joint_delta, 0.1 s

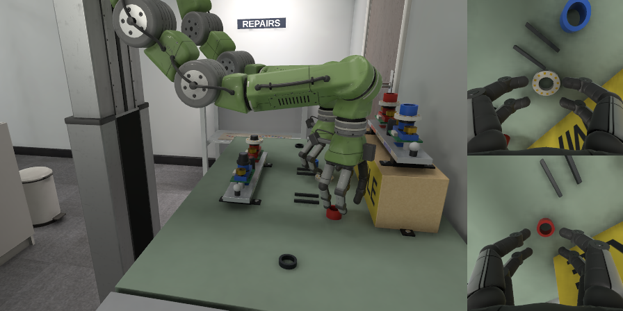R joints 2 16 17 66 139 121 79, 556 -216 47, 0 0 -100, 54 84 0, 45, tips 18 -30 146, 18 31 146, -18 31 147, -18 -30 147. L joints -23 18 18 56 143 113 22, 529 5 25, 0 0 -100, 81 58 0, 46, tips 18 31 130, 18 -31 130, -18 -31 130, -18 31 131. Torso joints 810. Base. Camera 471 -873 366, -22 92 -33, 97 22 -2

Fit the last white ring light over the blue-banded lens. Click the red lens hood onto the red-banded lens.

R499502496497505492505499t500500500i500500500m500500500r500500500 L500502496497504493503501t500500500i500500500m500500500r500499500 B500500500
